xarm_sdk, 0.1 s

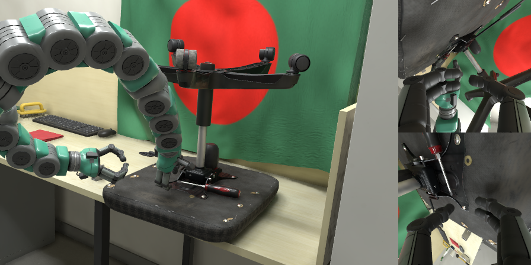R 738 -392 121, 59 20 -78, -81 11 -58, 37, tips 0 -28 145, 12 27 147, -12 26 146. L 683 -266 157, 75 -65 -13, 57 53 63, 12, tips 0 15 129, 12 -14 130, -12 -14 130. Camera -406 -931 591, 90 36 -25, 39 -92 7
right.set_servo_cartesian([737.8, -392.2, 121.1, -143.7, 13.4, -88.3])
right.set_gripper_position(251)
right.move_thumb(0.0, -27.7, 145.2)
right.move_index(11.5, 27.1, 146.7)
right.move_middle(-11.5, 26.3, 146.2)
left.set_servo_cartesian([682.7, -266.4, 156.5, 101.4, 50.3, 57.9])
left.set_gripper_position(83)
left.move_thumb(0.0, 15.3, 129.2)
left.move_index(11.5, -14.3, 130.2)
left.move_middle(-11.5, -13.9, 130.3)

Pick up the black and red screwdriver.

right.set_servo_cartesian([743.5, -410.4, 122.7, -144.2, 21.0, -94.8])
right.move_thumb(0.0, -27.5, 145.1)
right.move_index(11.5, 26.6, 146.0)
right.move_middle(-11.5, 26.9, 146.3)
left.set_servo_cartesian([682.7, -266.3, 156.6, 101.4, 50.4, 57.9])
left.set_gripper_position(84)
left.move_thumb(0.0, 15.4, 129.2)
left.move_index(11.5, -14.4, 130.2)
left.move_middle(-11.5, -13.9, 130.2)
